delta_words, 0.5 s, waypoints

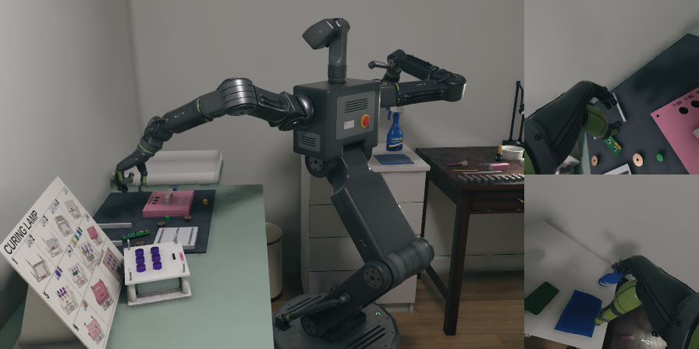R 550 402 2280, 0 100 2, 2 -2 100, 96, tips 15 -12 123, 21 106 124, 4 106 125, -13 107 122, -28 104 102. L -418 530 1499, -1 100 0, 100 1 1, 33, tips 15 -23 124, 24 -71 125, 7 -71 125, -10 -40 66, -21 -39 59. Base. Camera 661, -1 31 95, 100 2 0

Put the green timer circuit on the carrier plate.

R right 0t500500500i500500500r500500500 L right 6 down 2 near 28 ccw 31 open 4t500502500i500498500m500498500r500499500l500500500 B500500500
